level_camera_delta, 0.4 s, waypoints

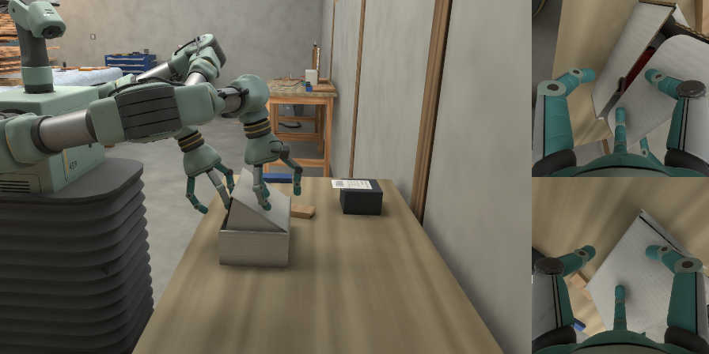R 27 357 943, 27 96 -2, -96 27 -3, 81, tips 0 -48 147, 42 24 147, -43 24 146. L -107 393 994, 42 91 -3, 52 -21 83, 80, tips 0 47 147, 42 -24 146, -41 -24 147. Base. Camera 503, 0 31 95, 100 -1 0

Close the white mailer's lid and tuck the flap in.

R499502500500501500499t500500500i500500501m501501500 L502504500500500500502t500502500i500500500m500500500 B500500500
